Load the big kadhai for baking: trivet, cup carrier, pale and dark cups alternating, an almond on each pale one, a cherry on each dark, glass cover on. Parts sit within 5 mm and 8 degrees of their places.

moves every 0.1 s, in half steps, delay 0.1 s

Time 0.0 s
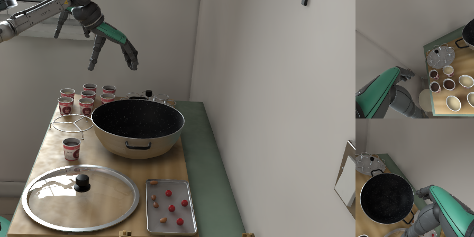C525 R462606561500600500590500545096t515488623i521606624m504606625r487607622l472604602e386583490 L411618674500600500410500456096t515512623i521394624m504394625r487393622l472396602e330599719

hold
B501497495
B503488482
B505475465
R506504490 B506464450
B507457439
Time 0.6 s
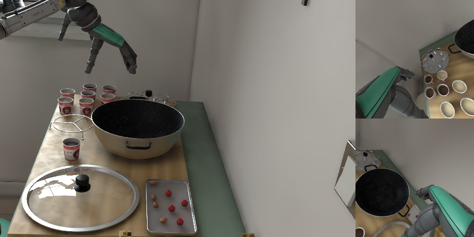C525 R463605547500600499592500538096t515488623i521606624m504606625r487607622l472604602e384583482 L420618663500600499407500462096t515512623i521394624m504394625r487393622l472396602e340599714

B508453433
B508453433
B507457439
L495498504 B506465449
B504475463
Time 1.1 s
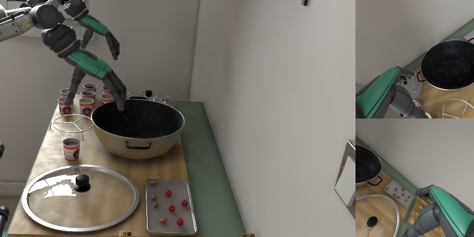C525 R461606490500600501599500515096t515488623i521606624m504606625r487607622l472604602e368583449 L446618614499600500401500485096t515512623i521394624m504394625r487393622l472396602e380599684

B502487480
hold
hold
hold
hold
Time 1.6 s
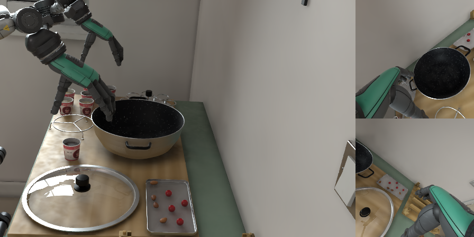C525 R458605481500600500599500510096t515488623i521606624m504606625r487607622l472604602e362583440 L449618605500600500401500490096t515512623i521394624m504394625r487393622l472396602e390599674

hold
hold
hold
hold
hold
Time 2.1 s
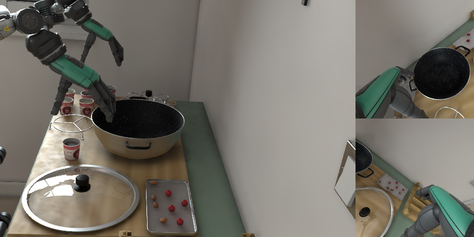C525 R458606480500600500599500510096t515488623i521606624m504606625r487607622l472604602e362583440 L449618604500600500401500490096t515512623i521394624m504394625r487393622l472396602e390599674

hold
hold
Li501500500r500511501l500502501
Li502500500m501500500r500542494l502524507
Li502500500m502500500r502563467l506554496
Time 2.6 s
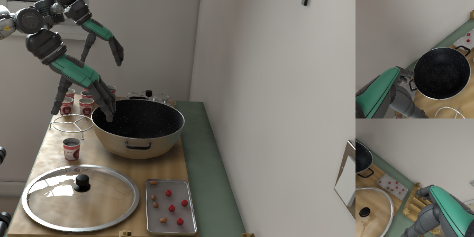C525 R458606480500600500599500510096t515488623i521606624m504606625r487607622l472604602e362583440 L449618604500600500401500490096t515512623i522394624m504394625r487401622l472398603e390599674

Lr503550448l507560468
Ll505537455
Ll501510465
Ll500500486
Lr500499495l500499494
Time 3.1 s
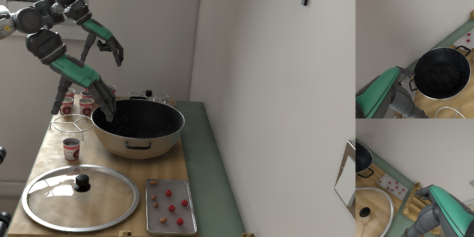C525 R458606480500600500599500510096t515488623i521606624m504606625r487607622l472604602e362583440 L449618604500600500401500490096t515512623i523394624m506394625r490461571l479462564e390599674

L494504499
L484512495i501502501
L474526492500508500500t500495501i501507501m500505500
L470540492500520500500i500507501
L470546492500528500500t500496501m500505500
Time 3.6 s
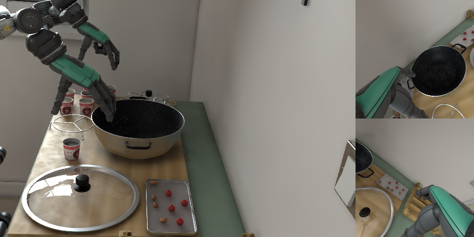C525 R458606480500600500599500510096t515488623i521606624m504606625r487607622l472604602e362583440 L446622603500600500400500494096t515509624i524400626m506397625r490460566l479461560e388600675

L473544494500534500500t500496501m500501500
L478542494500536500500t500489502i500504501m500504501r500500498l500500499
L481540493500536500500t500498500i501500500m500502500r499500500l501500500
L481538493500536500500t500494501i500503500m500504500r500500499l500500499
L480536495500538500500t500504499i500498499m500499499r500500501l500500501
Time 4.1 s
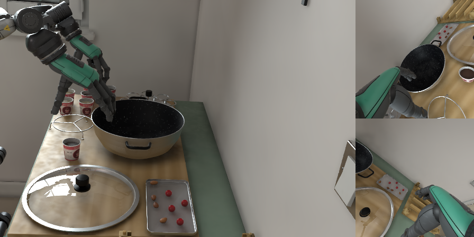C525 R458606480500600500599500510096t515488623i521606624m504606625r487607622l472604602e362583440 L439634601500600501403500525084t515502625i524403626m506402626r490460566l479461559e380606682

L481536496499538502500m501500500
L482536494499536502500
L484536495498536499500i500499500
L484536495498536499500e475504511
L484536495500536500500
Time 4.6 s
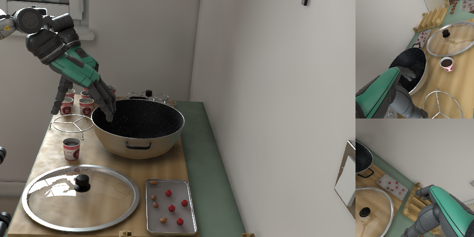C525 R458606480500600500599500510096t515488623i521606624m504606625r487607622l472604602e362583440 L435644600500600500418500557088t515504625i524402625m507402625r490460566l478461560e372610686

L486536496500536500500
L486538496499536502500
L486540496500536500500
L486542496500538500500
L487544495500538500500
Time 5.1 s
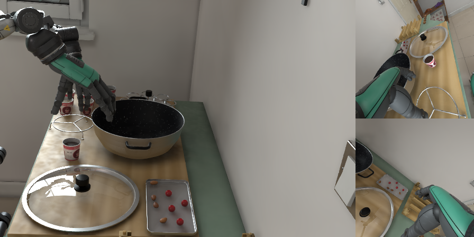C525 R458606480500600500599500510096t515488623i521606624m504606625r487607622l472604602e362583440 L431654599500600500441500581088t515504625i524402625m507402625r490460566l478461560e369612687

L490546497500534500500
L492546498500530500500
L496534500500522500500
hold
hold
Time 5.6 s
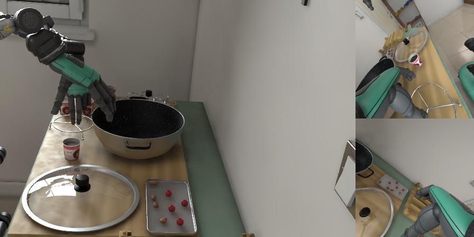C525 R458606480500600500599500510096t515488623i521606624m504606625r487607622l472604602e362583440 L429665598500600500464500593088t515504625i524402625m507402625r490460566l478461560e369616686

L498498499500500500500
hold
L500510500
L500528500
L500544500
L499552502i500501500
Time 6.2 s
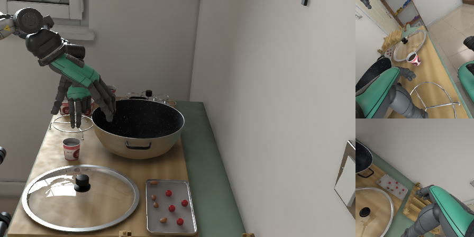C525 R458606480500600500599500510096t515488623i521606624m504606625r487607622l472604602e362583440 L428669598500600500465500594088t515504625i524402625m507402625r490460566l478461560e369617686

L501548503t500494500i500507500m499506500
L499538502t500489500i500512500m499511500e501504498
L500522500t500489500i500512500m500512500
Lt500489500i500513500m500512500
Lt500494500i500502500m500511500
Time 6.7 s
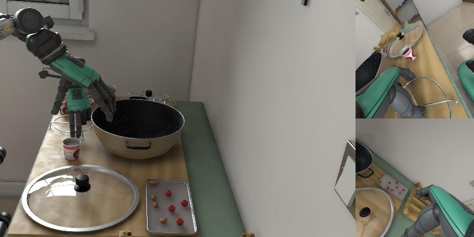C525 R458606480500600500599500510096t515488623i521606624m504606625r487607622l472604602e362583440 L428679599500600501465499594065t515494625i524414625m506414625r490460566l478461560e369620685

L500500500t500498500i500501500m500499500r500500499l500500499
Lt501493500i499503500m500497499r500500497l501500497
Lt501492500i499505500m500498499
Lt501490500i499508500m500504499r500500497l501499497
Li499509500r500500497l501500497
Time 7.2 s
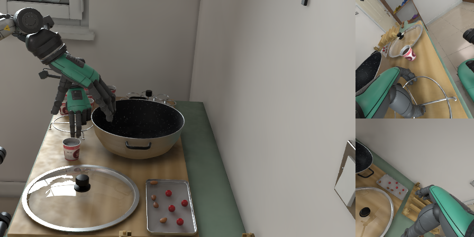C525 R458606480500600500599500510096t515488623i521606624m504606625r487607622l472604602e362583440 L428679599500600501465499594060t515491625i524415625m506417625r490460564l479461557e369620685

Lm500504500r500500497l500500498
Lt500491499i500509500r500500497l500500498
Lr500500497l500500498
L500494500
L500484500t501491500r500499498l500499498
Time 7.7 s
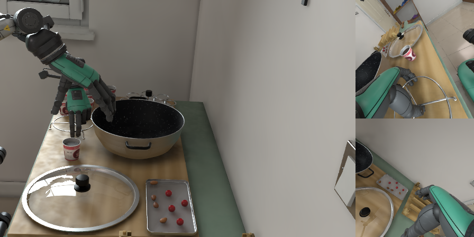C525 R458606480500600500599500510096t515488623i521606624m504606625r487607622l472604602e362583440 L428679599500600501465499594057t515490624i524416625m506421625r490460559l479460554e369620685

L497468501
L493452500500496500500
L493434500500486500500r499499499l500499499
L493420500500476500500
L497412501500468500500
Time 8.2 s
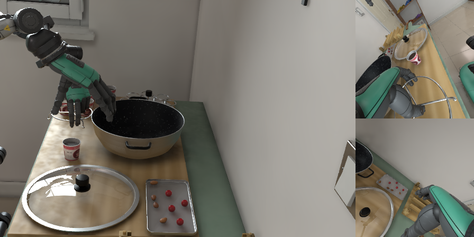C525 R458606480500600500599500510096t515488623i521606624m504606625r487607622l472604602e362583440 L428667599500600500458500591057t515490624i524416625m506421625r490459557l478459552e368617687

L507410500500464500500t502490500r500499499
L520414498499464502500
L531422495499462502500
L543434493500462500500
L555446493500462500500e551482476
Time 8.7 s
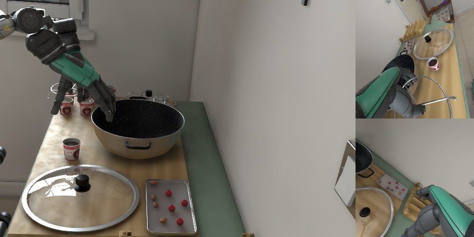C525 R458606480500600500599500510096t515488623i521606624m504606625r487607622l472604602e362583440 L432644598500600499431500572057t516490624i524416625m506421625r490458556l478458551e370611687

L565460491500462500500
L569474492500462500500
L572486491500464500500
L573496489500464500500
L573506489501462498500
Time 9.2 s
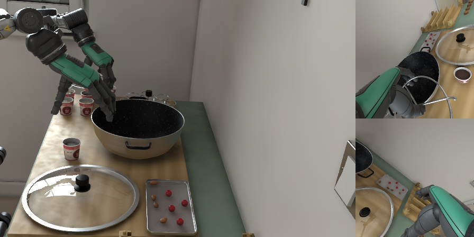C525 R458606480500600500599500510096t515488623i521606624m504606625r487607622l472604602e362583440 L450637596499600499410500544057t516490624i524416625m506421625r490458556l478458551e384608679

L572514491501462498500
L570522490500462500500
L570530490500462500500e541502452
L569536489501462498500
L568542491501462498500
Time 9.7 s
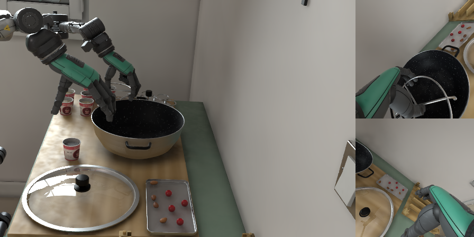C525 R458606480500600500599500510096t515488623i521606624m504606625r487607622l472604602e362583440 L470642593499600499401499510057t516490624i524416625m506421625r490458556l478458551e396609667

L565552491500464500500
L565560491500464500500
L558564492501464498500
L551566492501468498500
L535562495500474500500
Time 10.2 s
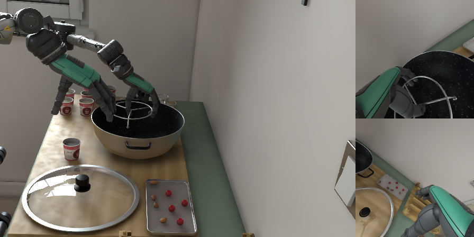C525 R458606480500600500599500510096t515488623i521606624m504606625r487607622l472604602e362583440 L486656591500600500403500477056t516490624i524416625m506421625r490458556l478458551e405613652

L523552497500482500500e512514468
L513534498501490498500
L504514500501496498500
hold
hold
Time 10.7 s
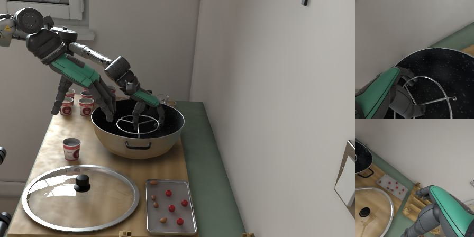C525 R458606480500600500599500510096t515488623i521606624m504606625r487607622l472604602e362583440 L491665590500600500406500465056t516490624i524416625m506421625r490458556l478458551e408617644

L500502500
L501518498498504503500
L501534498497506505500
L500544500496504502500
L500546500497502501500t501493500i498506500r500499500
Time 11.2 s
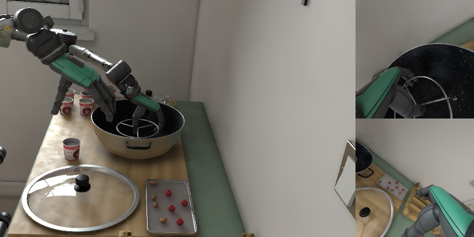C525 R458606480500600500599500510096t515488623i521606624m504606625r487607622l472604602e362583440 L491670590498600499405498468056t516490624i524416625m506421625r490458556l478458551e408618644

L500538500t500498500i499502500
L500526500t500501500i500499500m500499500r500501500
L500514500t500501500i501499500m500498500r500501500
Lt500501500i501498500m500497500
L498500499t500502500i500498500m500497500
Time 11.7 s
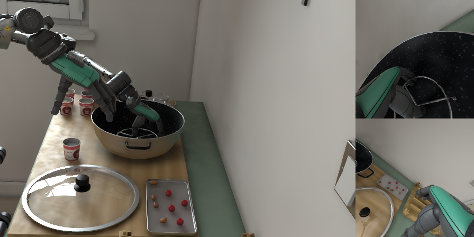C525 R458606480500600500599500510096t515488623i521606624m504606625r487607622l472604602e362583440 L491678590498600498405497468060t515492624i524414625m506420625r490458556l478458551e407623643

Lt500505500i500495500m500493500r500500501l500501501
Lt500510500i499490500m500487500r500502503l500501504
Lt500510500m500487501r500501506l500501503
Lm500491500r500501504l501501506
Lm500496500r500500503l501501504
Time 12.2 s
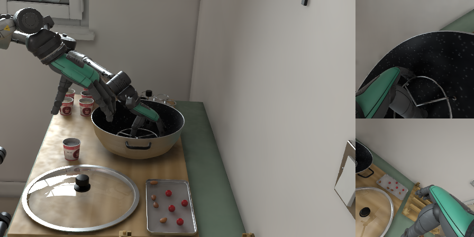C525 R458606480500600500599500510096t515488623i521606624m504606625r487607622l472604602e362583440 L491678590498600498405498468084t515503624i524404625m506405625r490460561l478460555e407623643

L500496500r500500502l501501504
L500480500r500500502
L499462502500502500500t500497500i500503500m500503500r500500503
L499440509500506500500t500492500i500509500m500509500e502468517
L499424518500512500500t500488500i500512500m500512500
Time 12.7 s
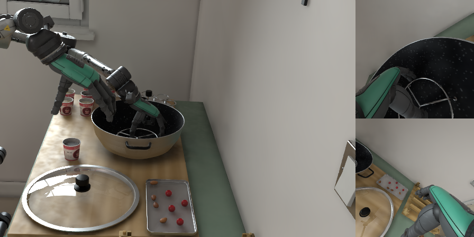C525 R458606480500600500599500510096t515488623i521606624m504606625r487607622l472604602e362583440 L491673590498600498405498469082t515502625i524405625m506405625r490460565l479461559e407621644

L497422542500518500500t500489500i500512500m500512500
L496430567502522501500t500489500i500512500m500512500
L495440585501524498500t500489500i500511500m500512500
L494452591501526498500t500490500i500505500m500505500
L495462596500528500500t500498500i500504500m500504500e457482567
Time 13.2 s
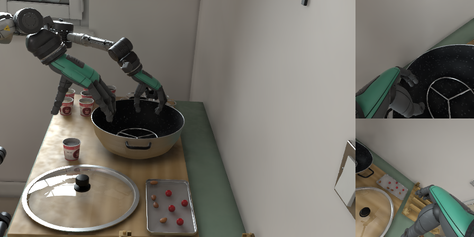C525 R458606480500600500599500510096t515488623i521606624m504606625r487607622l472604602e362583440 L490655605498600499401498487045t515485625i524425625m506424625r490460566l479461560e403613657

L494468598500528500500t500497500
L495474601501528498500
L495480601501528498500t500493499i500504499m500504499r500499498l500500498
L494484603500528500500t500499500i500501500m500501500r500500501l500499500
L494490603500528500500i500499500m500499500r500500501l500500501
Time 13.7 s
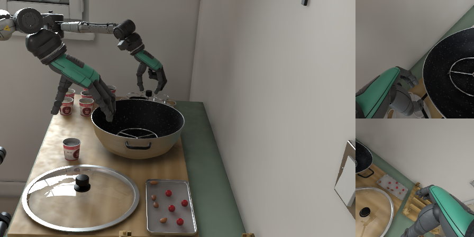C525 R458606480500600500599500510096t515488623i521606624m504606625r487607622l472604602e362583440 L489647632499600500401499513035t515478624i524429625m506428625r490460565l479461559e391611672

L494496603501528498500l500500501
L494502603501526498500e474496522
L492512597500524500500e482496515
L494520587500520500500
L496530562501514498500
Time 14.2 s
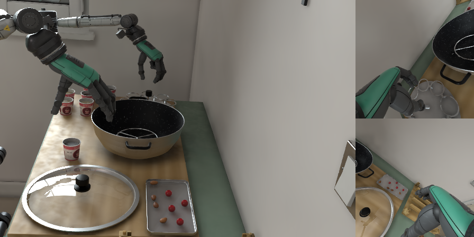C525 R458606480500600500599500510096t515488623i521606624m504606625r487607622l472604602e362583440 L487648659499600500407499536038t515480625i524427625m506426625r490460566l479461560e383610679

L498534536501510498500
L498522515
L501508503
L500500500
hold
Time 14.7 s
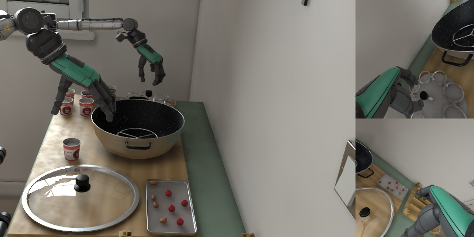C525 R458606480500600500599500510096t515488623i521606624m504606625r487607622l472604602e362583440 L487654666500600500409500541038t515480625i524427625m506426625r490460566l479461560e382612679

hold
hold
L500516500
L500532500
L500544500
L502546501t500496500i500502500m500502500
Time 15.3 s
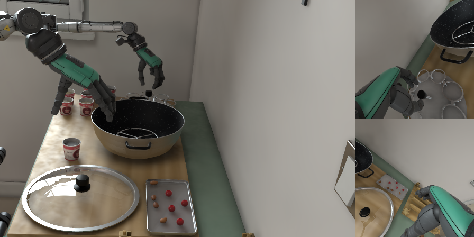C525 R458606480500600500599500510096t515488623i521606624m504606625r487607622l472604602e362583440 L486658666500600500409500541038t515480625i524427625m506426625r490460566l479461560e382614679

L499540502t500494500i500504500m500504500
L499528502t500494500i500504500m500504500
L500514500t500495500i500504500m500504500
L500504500t500495500i500504500m500504500
L500500500t500495500i500504500m500504500
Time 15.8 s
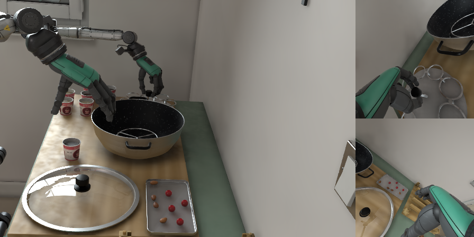C525 R458606480500600500599500510096t515488623i521606624m504606625r487607622l472604602e362583440 L487666666500600501409500541026t516473625i524432625m506431625r490460566l479461560e382617679

L500502500t499500500i500504500m500505500
Li500504500m500504500
Li500505500m500499500
Li500503500
Lt501489498i499502499m500504499r500500499l500500499
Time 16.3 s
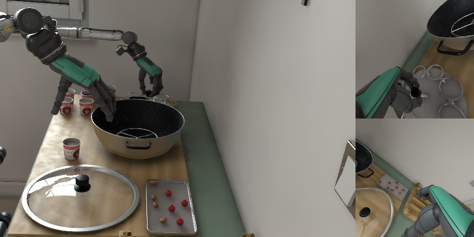C525 R458606480500600500599500510096t515488623i521606624m504606625r487607622l472604602e362583440 L487666666500600501409500541022t515473625i524438626m506435625r490460566l479461560e382617678

Lt502484496i499504498m500508498r500500497l501500497
Lt501488497i499503499m500506499
Lt501487496i499506498m500506498r500500497l501499497
Lt501486496i499507498m499507497r500500497
Lt502485495m499508496r500500497l500500498
Lm500508497r500500497l500500498
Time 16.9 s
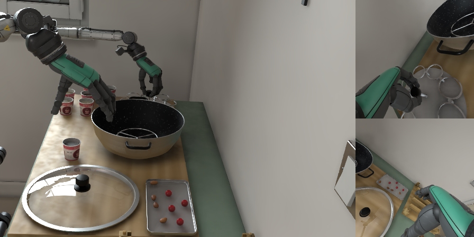C525 R458606480500600500599500510096t515488623i521606624m504606625r487607622l472604602e362583440 L487666666500600501409500541018t515470624i524437625m506436625r490460561l479460555e382617679

Lr500500497l500500498
Ll500499498
L498498499r500499498l500499498
hold
hold
L500498500t501485496r499499499l500499499
hold
hold
Lr500499499
hold
L500496500
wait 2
L500484504
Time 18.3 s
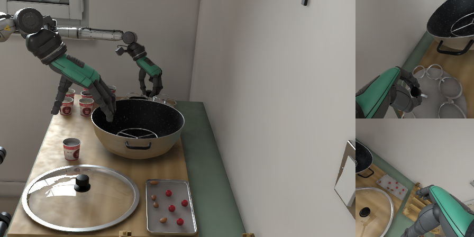C525 R458606480500600500599500510096t515488623i521606624m504606625r487607622l472604602e362583440 L487666666500600501409499541018t515470624i524437625m507436625r490458556l478458551e382617679

L499468509
L499450513
L500436516t501484495i499508498r500499500
L500418512t501482494i499509497m499510496
L500404504t501479493i498510497e509460501
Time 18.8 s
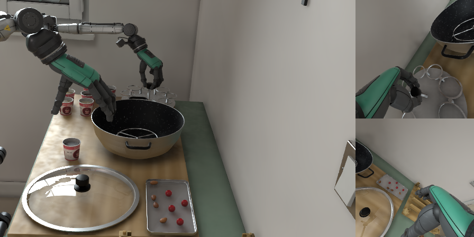C525 R458606480500600500599500510096t515488623i521606624m504606625r487607622l472604602e362583440 L487657669500600501409500541018t515470624i524437625m507436625r490458556l478458551e382614679

L498398487m499511495
L496400470502500501500
L497410445
L498420427
L497438413
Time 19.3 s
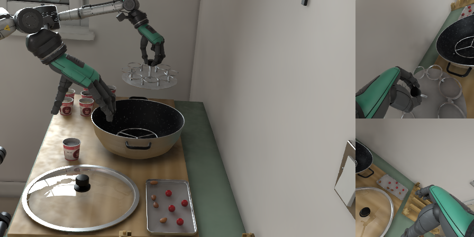C525 R458606480500600500599500510096t515488623i521606624m504606625r487607622l472604602e362583440 L486632664500600501409499541018t515470624i523438625m506436625r490457556l478458551e385605678

L495452405
L494468398e518484485
L493478397
L494490395
L495500393
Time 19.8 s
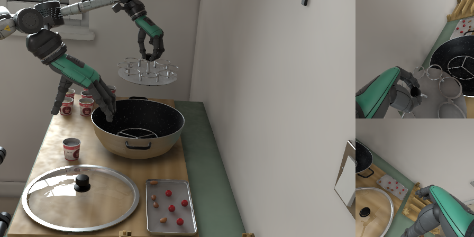C525 R458606480500600500599500510096t515488623i521606624m504606625r487607622l472604602e362583440 L486621638500600501409499541018t515470624i523438625m506436625r490457556l478458551e390601674

L495512393
L494520398e525502473
L495530400e523506472
L494538402e525510468
L495550409e522518469
